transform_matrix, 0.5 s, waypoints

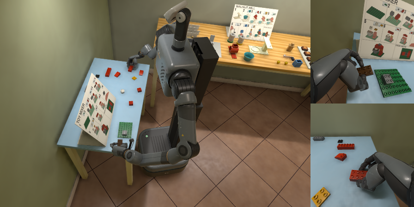R 235 -548 19, 28 48 -83, 79 -60 -8, 13, tips 16 26 123, 25 67 124, 6 44 72, -13 40 63. L 407 203 46, -17 -73 -67, -99 10 14, 14, tips 18 -25 108, 26 -66 110, 6 -45 64, -14 -43 57. Base. Camera 399 868 1328, -18 -59 -79, -98 20 7
right matrix: 0.539 0.793 0.284 0.235 0.635 -0.604 0.482 -0.548 0.554 -0.079 -0.829 0.019; gripper: 0.013; thumb: 0.016 0.026 0.123; index: 0.025 0.067 0.124; middle: 0.006 0.044 0.072; ring: -0.013 0.040 0.063
left matrix: 0.031 -0.986 -0.166 0.407 -0.680 0.101 -0.726 0.203 0.732 0.135 -0.668 0.046; gripper: 0.014; thumb: 0.018 -0.025 0.108; index: 0.026 -0.066 0.110; middle: 0.006 -0.045 0.064; ring: -0.014 -0.043 0.057
base: 0.000 0.000 0.000

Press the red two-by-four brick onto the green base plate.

right matrix: 0.384 0.908 0.169 0.250 0.740 -0.412 0.531 -0.475 0.552 -0.079 -0.830 0.050; gripper: 0.000; thumb: 0.019 0.040 0.120; index: 0.024 0.051 0.120; middle: 0.006 0.044 0.066; ring: -0.013 0.041 0.057
left matrix: 0.031 -0.986 -0.166 0.407 -0.681 0.101 -0.726 0.203 0.732 0.135 -0.668 0.046; gripper: 0.000; thumb: 0.018 -0.027 0.106; index: 0.026 -0.060 0.108
